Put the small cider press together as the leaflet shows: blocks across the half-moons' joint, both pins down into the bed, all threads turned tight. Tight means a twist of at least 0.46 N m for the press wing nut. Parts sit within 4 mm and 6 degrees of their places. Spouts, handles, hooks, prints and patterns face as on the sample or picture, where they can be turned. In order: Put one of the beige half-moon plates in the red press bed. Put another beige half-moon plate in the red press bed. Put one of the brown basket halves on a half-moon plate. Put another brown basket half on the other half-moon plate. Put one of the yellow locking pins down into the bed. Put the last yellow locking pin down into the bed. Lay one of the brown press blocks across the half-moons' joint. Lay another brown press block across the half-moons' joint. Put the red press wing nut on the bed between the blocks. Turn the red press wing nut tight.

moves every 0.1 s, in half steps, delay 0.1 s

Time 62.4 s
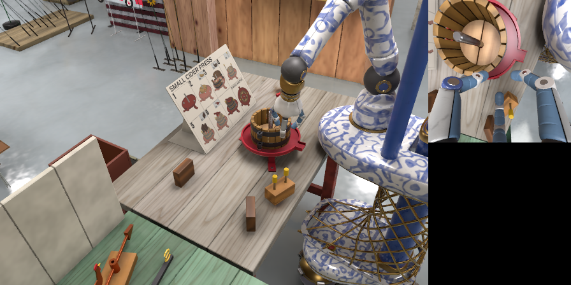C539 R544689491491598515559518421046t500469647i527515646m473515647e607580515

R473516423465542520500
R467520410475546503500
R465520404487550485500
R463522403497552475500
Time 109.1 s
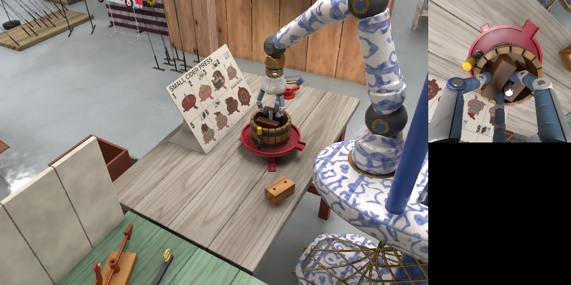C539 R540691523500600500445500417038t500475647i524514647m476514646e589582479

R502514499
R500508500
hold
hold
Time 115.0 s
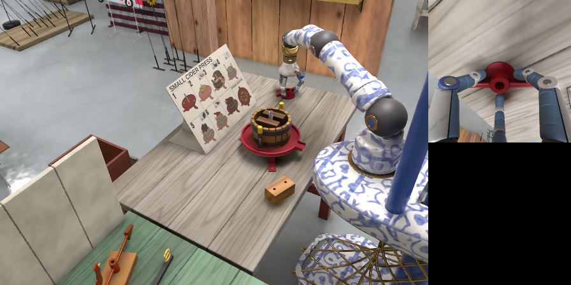C539 R570724613500600500400500506056t500464647i531518647m468518646e584637537

hold
Rt500505500i496497500m504498500
hold
Rt500505500i496497500
Rt500505500i496498500m504498500
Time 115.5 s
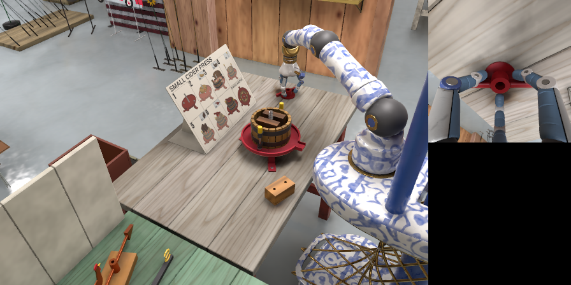C539 R570724613500600500400500506050t500468647i529516647m471517646e584637537

Rt500505500i496498500m503498500
Rt500505500i496498500m503498500
Rt500505500i496498500m503498500
Rt500499500i496498500m503498501
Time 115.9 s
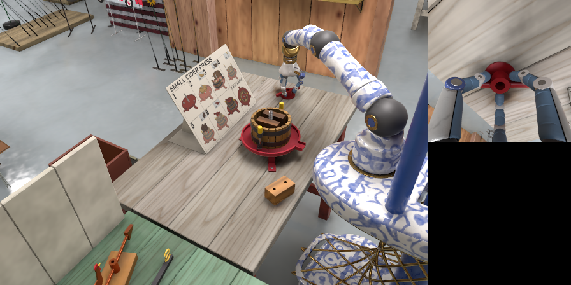C539 R570724613500600500400500506040t500473647i525514647m475515646e584637537

Rt500498500i495498500m503498501
Ri495498500m504498500
Ri495497500m505497500
Rt500501499i499499499m501499499
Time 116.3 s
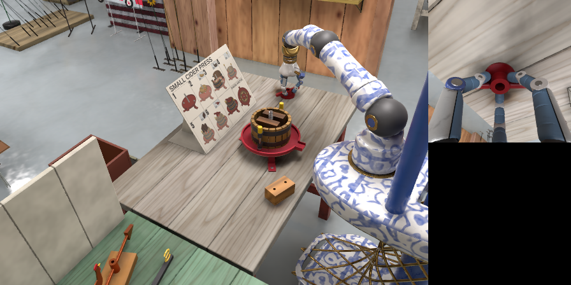C539 R570723613500600500400500506035t500473647i520512647m478513647e584637537

Rt500509497i489494495m511494495
Rt500517493i480489488m521489488
Rt500521491i473486483m527485484
Rt500519491
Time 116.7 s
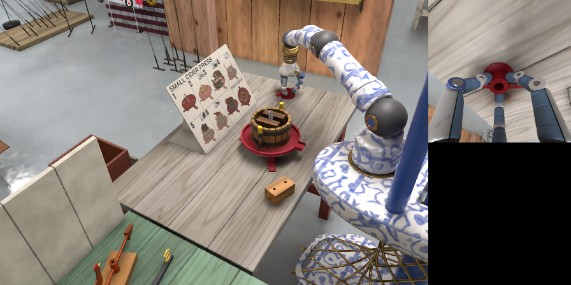C539 R570724613500600500400500506029t500477645i519510646m479511646e584637537

R499486498
R499468498i475487485
R495444486500496500500m527485484
R487422465500490500500i476488485
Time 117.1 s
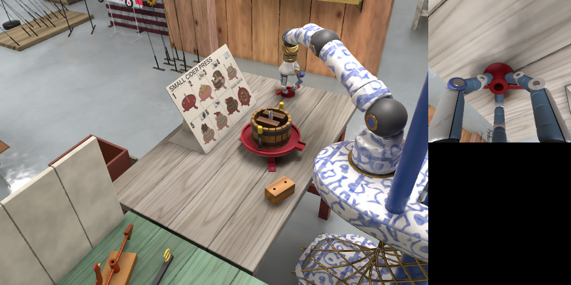C539 R570719613500600500400500506027t500478645i517509645m480511646e584632535

R480416443500482500500e482410449
R476424426500478500500
R469430414498476501500
R468438409497474500500
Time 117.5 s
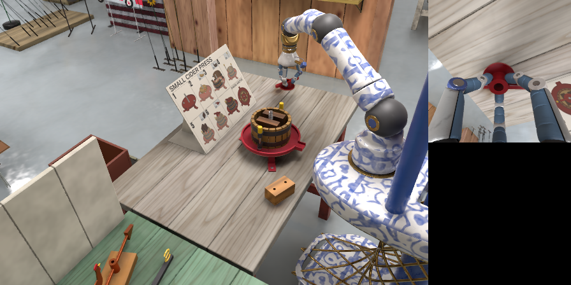C539 R566705602500600501400500494027t500478645i517509645m480511646e581617525

R469444406499472498500
R466448403499470498500
R466450403499470498500
R465454402499472498500
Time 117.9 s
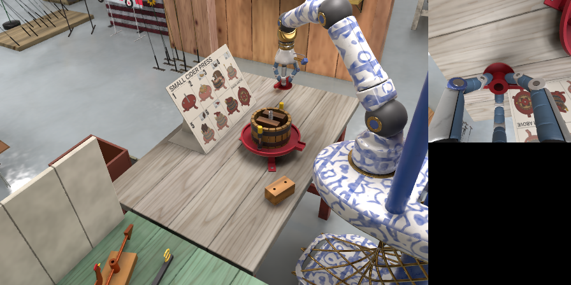C539 R558691579500600501404500471027t500478645i517509645m480511646e582596505

R464456400497472500500
R464458400497470500500
R467460400499470498500i475489485
R465460399500470500500
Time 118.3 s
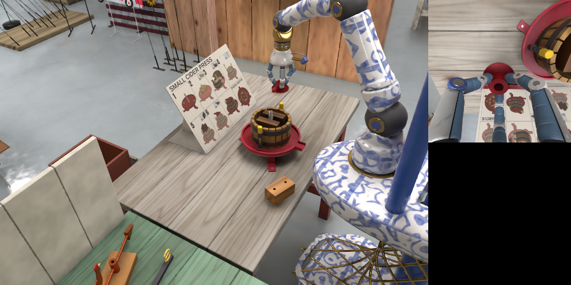C539 R552683560500600501411500454027t500478645i517509645m480511646e586588493

R464462397498470501500
R464466400497470500500
R464474400499470498500
R465482399499470498500
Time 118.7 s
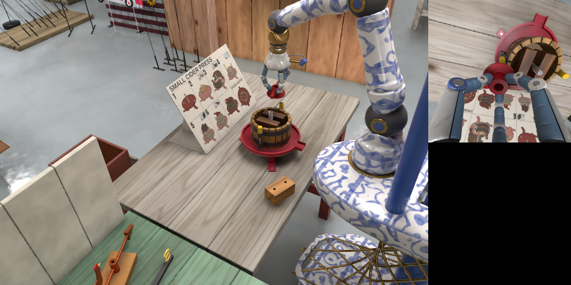C539 R543675535500600501426501433027t500478645i517509645m479511646e594581477

R470496412497474500500
R480516443498484501500
R490520473498492501500
R497510490
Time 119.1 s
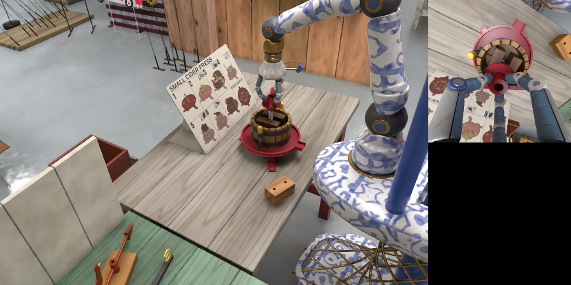C539 R538675520500600501437501422027t500478645i517509645m479511646e596580473

hold
R500498500
hold
R500500500
R500504500500498500500
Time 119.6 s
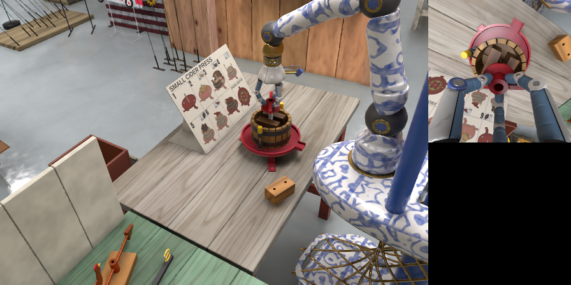C539 R537677519499600501438500421027t500478645i517509645m479511646e595580473

R500508500
R502508499503500500500i476489486
R502508499
R500508497
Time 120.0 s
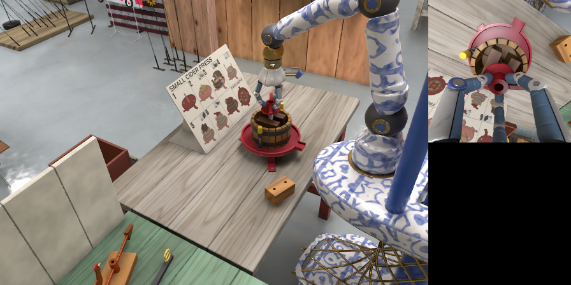C539 R537679518499600502439501421027t500478645i517509645m479511646e595580473

R500510500
R500508500
R500508500
R500508500
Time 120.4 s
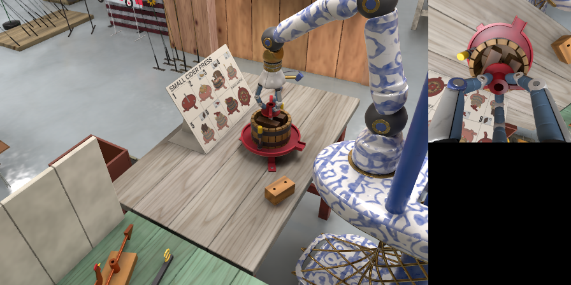C539 R537682518499600502439501421027t500478645i517509645m479511646e594580474

R500508500
R500508500
R500510500
R500498500
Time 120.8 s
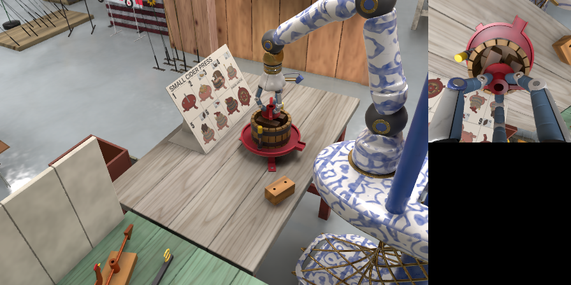C539 R537684518499600502439501421027t500478645i517509645m480511646e593580474

hold
Ri475490486m527485483
hold
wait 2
R498500501500522500500
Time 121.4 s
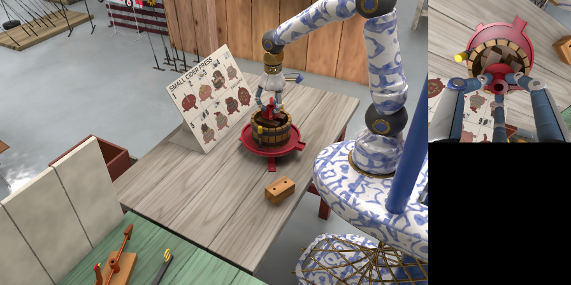C539 R537683518499600502439501421027t500478645i517510645m480511646e593580474

R497500500500544500500
R497500500500560500500
R497500500500570500500
R497500500500576500500
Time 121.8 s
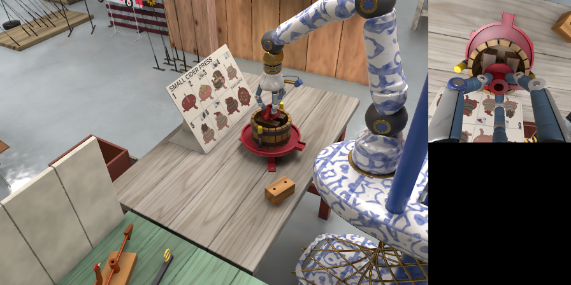C539 R537683518500600502412501453027t500478645i517509646m480511646e593581474

R498500501500582500500
R497500502500582500500
R497500502500582500500
R497500502500578500500
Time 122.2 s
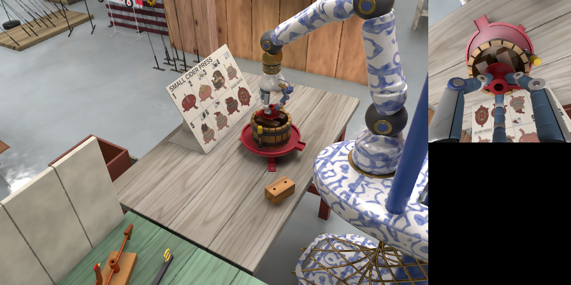C539 R537684518500600501401500513027t500478645i517509646m480511646e592581474

R498500501500572500500t499518491i475491486m527484483
R498500501500564500500
R498500501500552500500
R498500501500530500500
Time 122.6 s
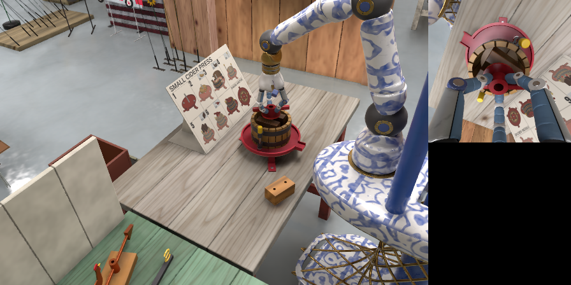C539 R537684518501600501416500554027t500478645i517509645m480511646e591581473

R498500501500510500500
hold
hold
R500498500500500500500
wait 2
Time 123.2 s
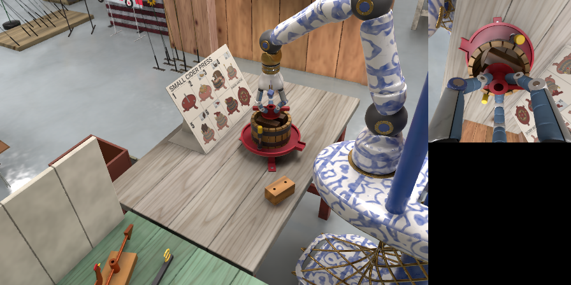C539 R537684518501600501421500561027t500478645i517510646m479511646e591581473

hold
R500500500t500511495i485495493m517490491
Rt500502499i497499499m503498499
Rt500499500i501500500m499500500
Rt500499500i501501500m499501500
Rt500498500i501501500m499501500
Rt500498500i502501500m499501500
Rt500492500i509506500m494504500
Rt500489501i511507500m492505500
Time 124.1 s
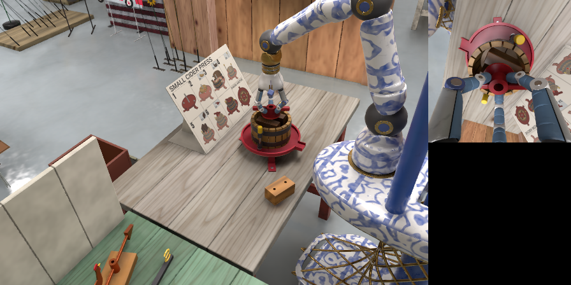C539 R537684518501600501421500561037t500473646i522512646m475513647e591581473

Rt500492501
hold
hold
Rm500501500
hold
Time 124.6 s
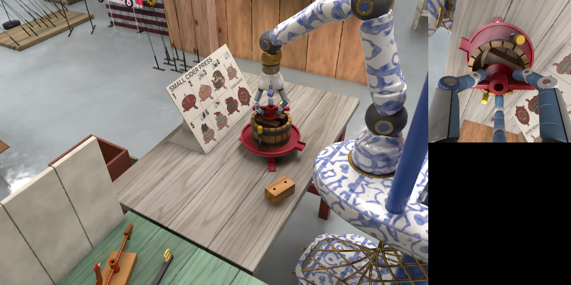C539 R537684518501600501421500561055t500465646i531518646m469518647e591581473

hold
R502496499506498508500t500495500i504503501m496502500
R505494496512498516500t500493500i506503501m495503500
R508490494517500523500m495503500
R508488494519500526500
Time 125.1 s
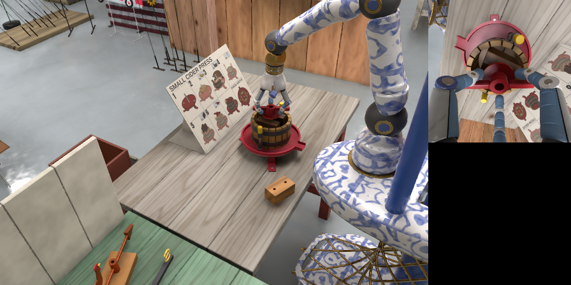C539 R537683518490599508421487560065t500459646i535520647m465520647e598579470

R508486494520500527500
R510486493520500527500
R508488494518500524500
R502492493514500519500
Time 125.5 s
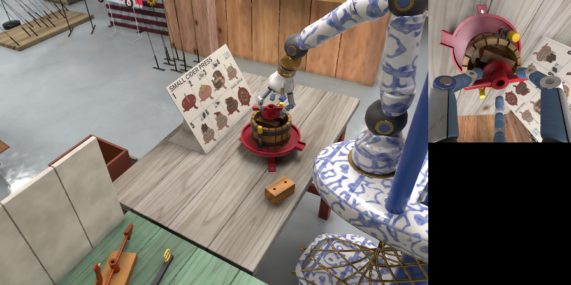C539 R538680517471593522426463556068t500458646i536520647m464521647e612577463

R490496483508500511500
R476498471
R457500475
R441502487
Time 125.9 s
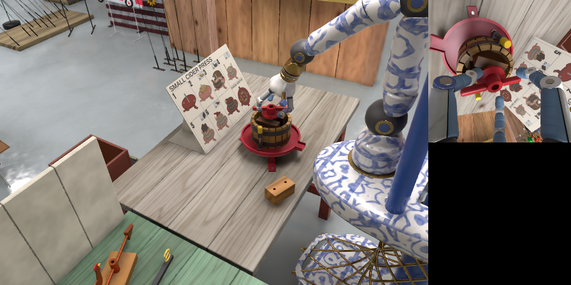C539 R533679512467591526428457555068t500458646i536520647m464521647e612577462

R435502506
R439500522
R451500541
R463502552
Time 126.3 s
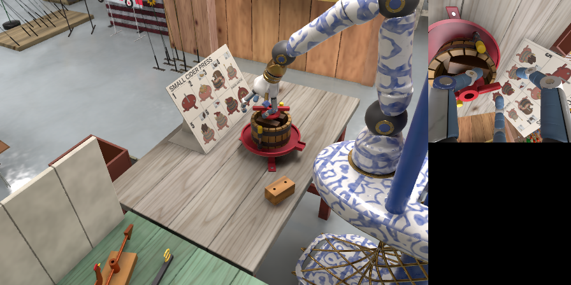C539 R520679517467591526428458555068t500458646i536520647m464521647e600578467

R478500548
R491500539
R504500542
R515500551
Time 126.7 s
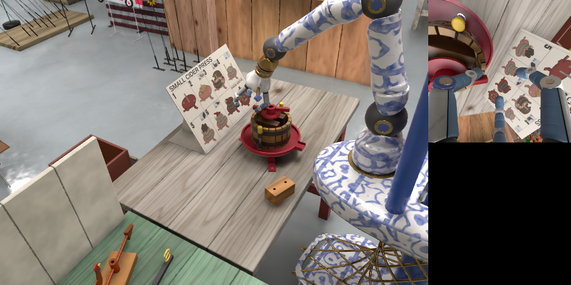C539 R517679526467591526428458555068t500457647i536520647m464521647e595580471

R536500556t500501500
R555500551
R574500530
R585502504
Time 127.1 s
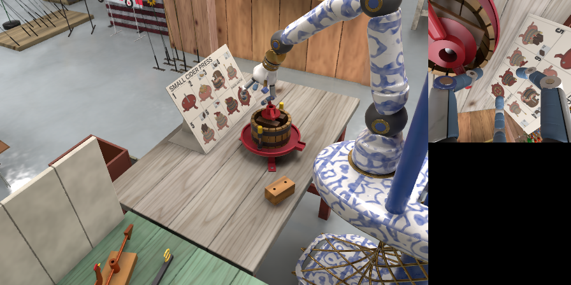C539 R528680536467591526428458555067t500459646i536520647m464521647e599579472

R580502471
R563502444
R535502422
R503500413t500498501
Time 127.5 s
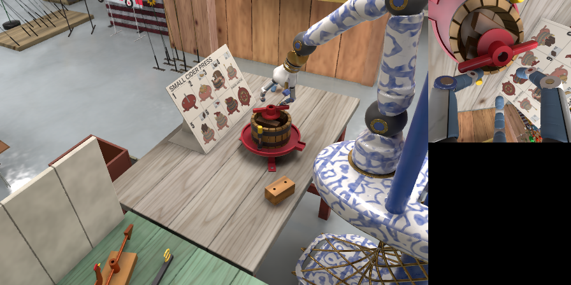C539 R542680526466590526428457555067t500459646i536520647m464521647e611577463

R469500421
R442502438t500498500
R421502466
R414500498
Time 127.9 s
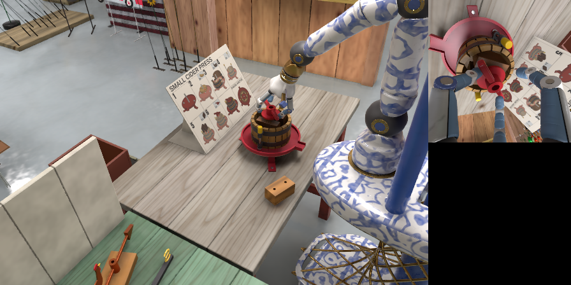C539 R531680512467591526428458555069t500456647i536520647m464521647e609577462

R421502531
R437502559t500502500
R466500579
R498500586t500503500
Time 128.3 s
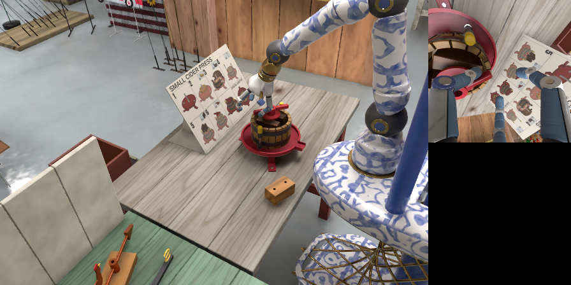C539 R518680524467591526428459555069t500456647i536520647m464521647e597579472

R532500578
R561500562
R580500531
R584502500
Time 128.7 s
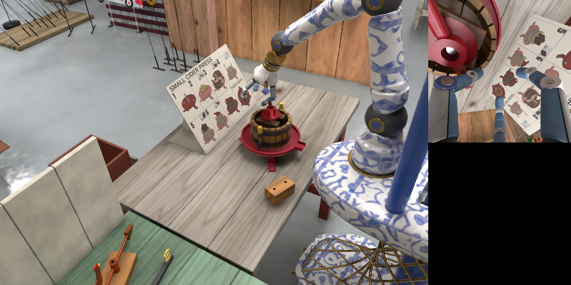C539 R527680536467591526428458555067t500459647i536520647m464521647e598580475

R577502466
R561502441
R532502422t500498500
R499502414
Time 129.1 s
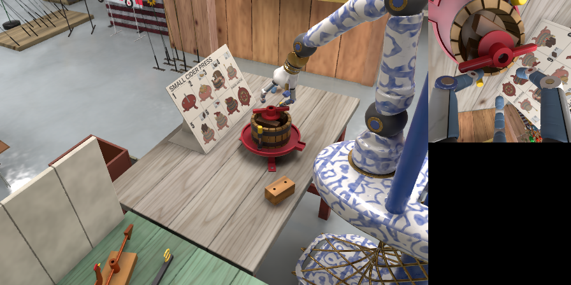C539 R542681525466590526428457555066t500460647i536520647m464521647e610577462

R464502424t500497500
R439500441
R419500470
R412502502
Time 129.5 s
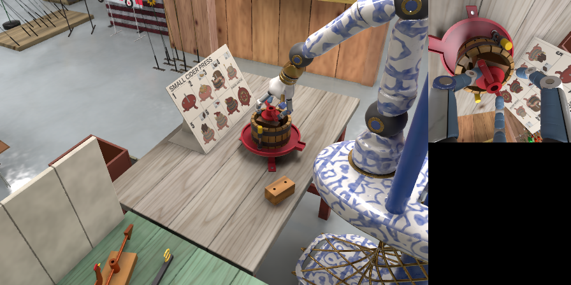C539 R533681513467591527428458555068t500457647i536520647m464521647e610577459

R422502535
R441500561t500501500
R474500579t500502500
R504500586
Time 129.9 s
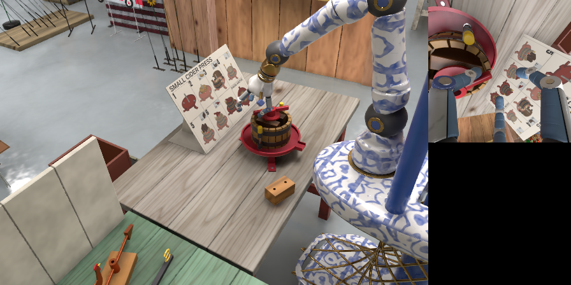C539 R518681524468591526428459555069t500456647i536520647m464521647e597580475

R537500577t500503499
R563500558
R582500527
R588502498
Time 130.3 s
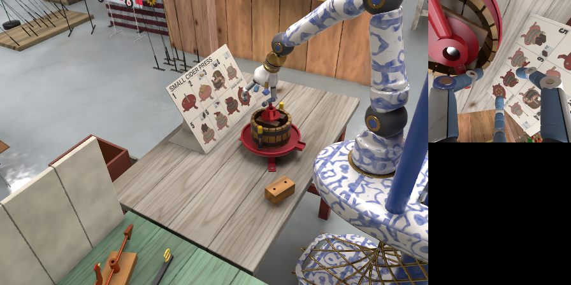C539 R530681537467591526428458555066t500460646i536520647m464521647e601579476

R576502462t500499501
R557502436t500498501
R525502419t500497501
R494502415t500497501
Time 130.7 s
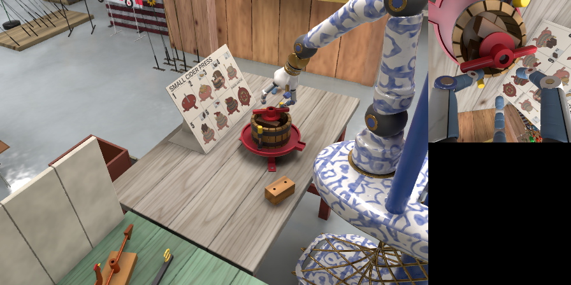C539 R542682524466590526428457555067t500460646i536520647m464521647e608577460

R461502427
R434502444t500498500
R418500476
R413500507
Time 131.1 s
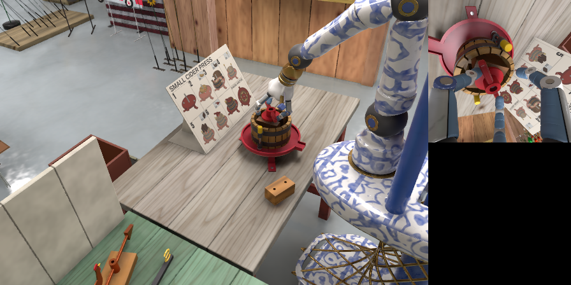C539 R532682512467591527428458555069t500457647i536520647m464521647e608577458

R425502540
R441502565t500502500e469516590
R475500581500500503500
R508500586t500503500
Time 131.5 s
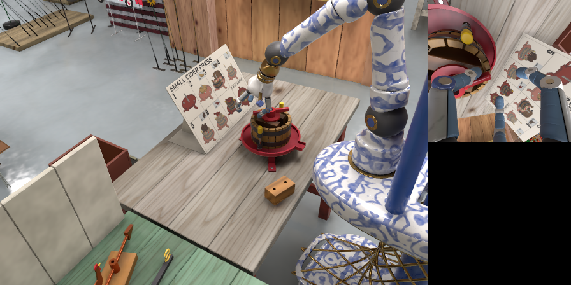C539 R518682523468591526428459555069t500456647i536520647m464521647e600580476

R543500572
R567500555t500502500
R583500521
R587502490
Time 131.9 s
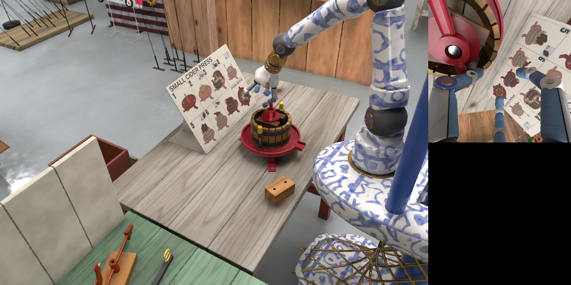C539 R528682537467591526428458555067t500459647i536520647m464521647e603581482

R574502458t500499500
R555502433
R521502417t500498500
R490502415t500497500
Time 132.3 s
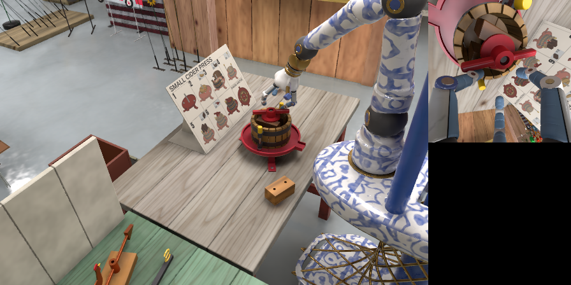C539 R542683523466590526428457555066t500460647i536520647m464521647e605578457

R467502432
R454500452
R455500473
R466500488
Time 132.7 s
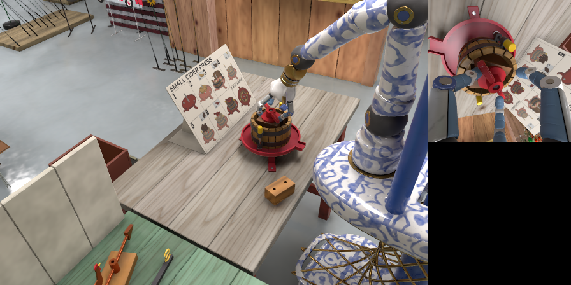C539 R535683512467591526428458555068t500457647i536520647m464521647e604578451

R482500496
R493498500
hold
Rt500501500
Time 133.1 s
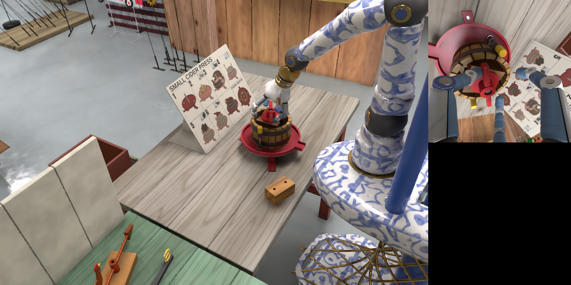C539 R531683511467591526428458555069t500457647i536520647m464521647e603578453

hold
R496500501t500502500
R491500502
R488500501
R488498501
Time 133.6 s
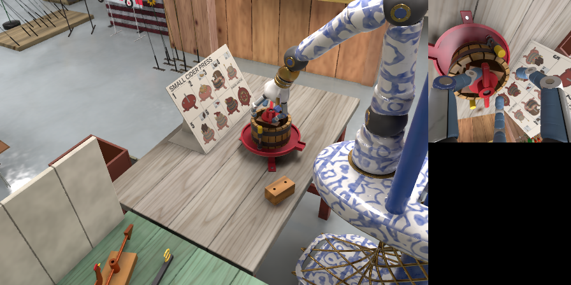C539 R530683512467591526428458555068t500457647i536520647m464521647e602578455

R488498501t500502499e494500505
R488500501
R487500502
R488500504t500503500
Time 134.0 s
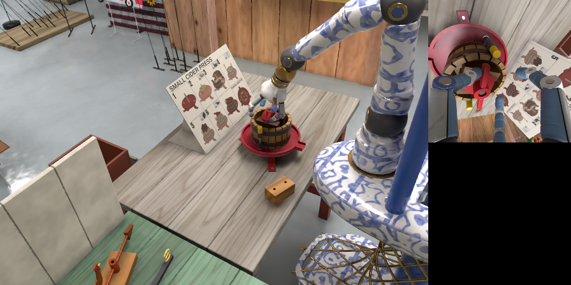C539 R528683512467591526428458555068t500457646i536520647m464521647e601578456

R488500504t500504500
R488498504
R488498504t500506500
R486500505
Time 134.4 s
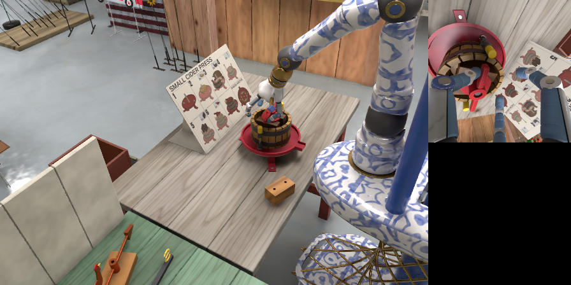C539 R526683512467591526428458555070t500455647i536520647m464521647e600578459

R485500506t500508499
R485500506t500509499
R483500507t500511499
R482500509t500513499
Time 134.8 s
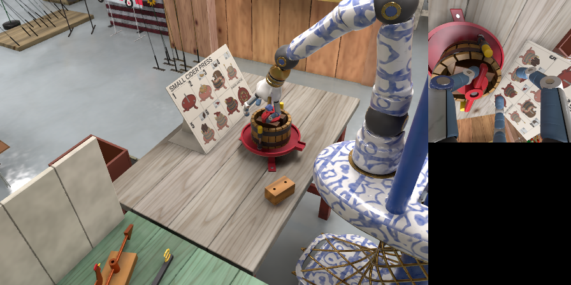C539 R524683513468591525427459555072t500452647i536520647m464521647e597579458

R483500510t500515499
R499502498501500502500t500518498
Rt500520498
Rt500519497
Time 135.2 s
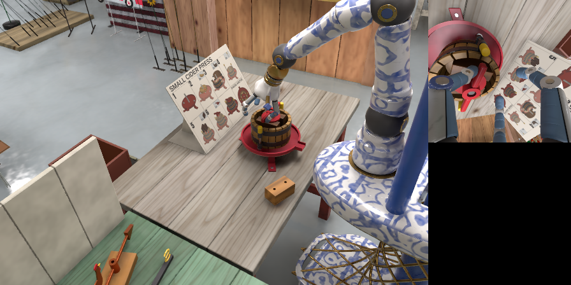C539 R524683513469592525426460555072t500452647i536520647m464521647e597579458

Rt500517497
Rt500517497
Rt500518497
R494496502502502506500
